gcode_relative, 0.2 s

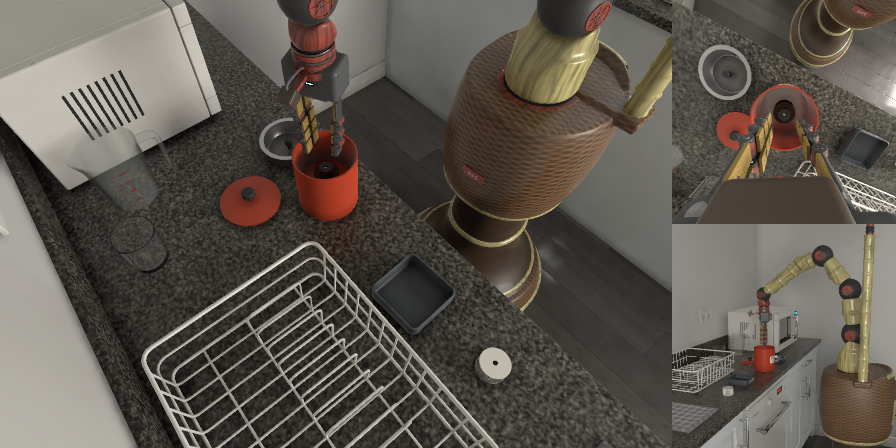R 558 -127 1081, -1 0 -100, -41 91 0, 40. Base. Camera 888 324 1666, -33 -43 -84, -75 66 -4

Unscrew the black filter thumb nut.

G91 G1 X-0.4 Y0.5 Z-13.8
